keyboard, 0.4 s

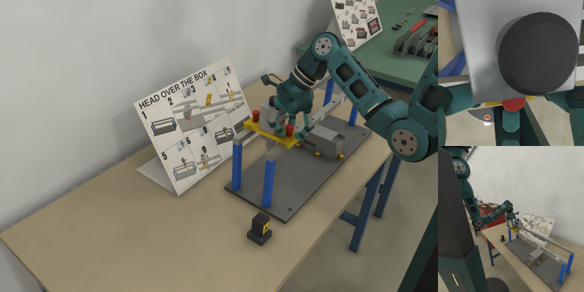R 187 571 847, 5 98 19, 96 -10 27, 29, tips 0 -23 153, 19 11 153, -20 12 153. Base. Camera 807, 0 59 81, 100 0 0

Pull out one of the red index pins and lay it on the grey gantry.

> w1 x26 thumb 0 6 0 index -5 -3 0 middle 5 -3 0
